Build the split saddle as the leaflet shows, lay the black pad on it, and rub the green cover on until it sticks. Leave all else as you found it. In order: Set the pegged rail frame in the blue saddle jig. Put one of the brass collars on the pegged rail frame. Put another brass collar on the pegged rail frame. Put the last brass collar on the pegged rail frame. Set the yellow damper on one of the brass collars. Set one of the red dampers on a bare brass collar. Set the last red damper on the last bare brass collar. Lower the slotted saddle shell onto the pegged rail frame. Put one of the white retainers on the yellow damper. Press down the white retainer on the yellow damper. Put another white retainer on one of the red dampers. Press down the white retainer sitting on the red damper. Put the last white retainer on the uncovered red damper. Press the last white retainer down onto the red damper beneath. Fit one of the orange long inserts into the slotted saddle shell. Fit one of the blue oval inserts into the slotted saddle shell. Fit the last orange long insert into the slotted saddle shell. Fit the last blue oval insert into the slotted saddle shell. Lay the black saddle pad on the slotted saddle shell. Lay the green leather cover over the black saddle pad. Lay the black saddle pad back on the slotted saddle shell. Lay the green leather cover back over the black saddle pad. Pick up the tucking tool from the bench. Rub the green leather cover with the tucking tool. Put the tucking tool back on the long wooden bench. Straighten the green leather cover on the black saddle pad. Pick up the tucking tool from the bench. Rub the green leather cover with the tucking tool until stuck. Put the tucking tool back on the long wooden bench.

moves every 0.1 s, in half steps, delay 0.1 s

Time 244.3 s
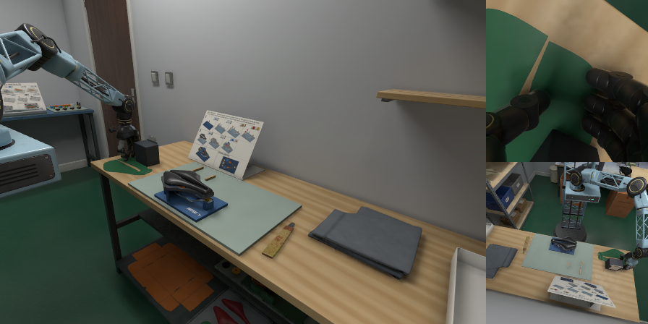C521 R348622579500600500522500598031t500472676i530525678m500526678r470526678e318493485

Rt500505500i500495500m500496500r500496500
Rt500504499m500499500
Rt500511496i500494498m500495499r500494499
Rt500518494i500492497m500491498r500491498
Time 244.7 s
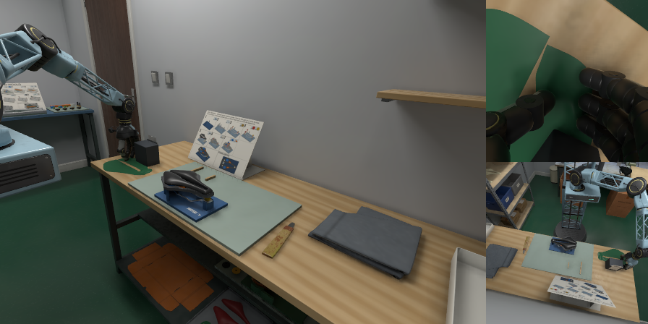C521 R348622579500600499522501598021t500477675i530520678m500522677r470522678e318493485

hold
R500510496t500508498i500495499r500494499
Rt500489504i500506502m500505502r500504502
Rm500508503r500506503
